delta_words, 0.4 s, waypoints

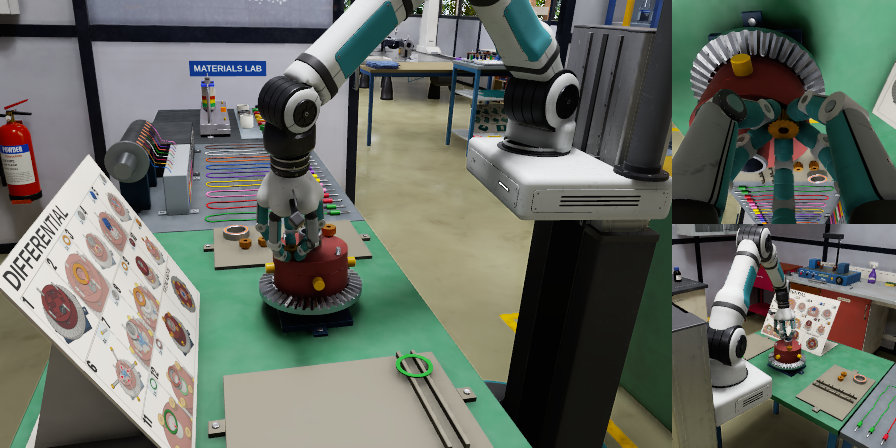R -66 379 832, -1 98 20, -71 -14 69, 20, tips 0 -18 146, 17 -6 146, 9 15 146, -11 14 146, -18 -4 146. Base. Camera 513, 1 37 93, 100 -2 0

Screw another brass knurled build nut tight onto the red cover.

R up 1 cw 8 close 15t500518489i475508483m486477482r516479482l526506482 B500500500
